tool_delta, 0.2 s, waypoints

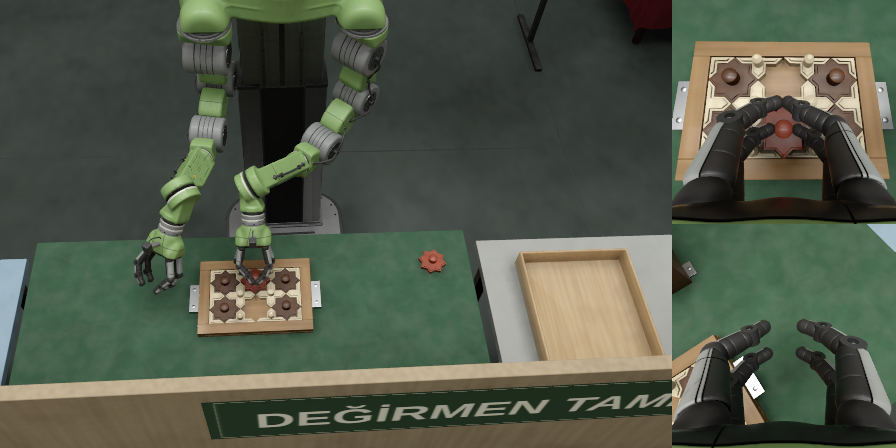R -376 1566 889, -30 79 -54, -87 0 49, 28, tips 18 -22 146, 18 22 146, -18 22 146, -18 -22 146. L -130 1614 941, 3 78 -62, -100 0 -5, 0, tips 18 4 146, 18 -9 146, -18 -18 146, -18 18 146. Base. Camera 1674, 4 82 57, 100 -5 0

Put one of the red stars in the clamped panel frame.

R500500500500500500500t500500500i500500500m500499500r500500500 L495500506500500500500t500498499i500504498m500503499r500497499 B500500500
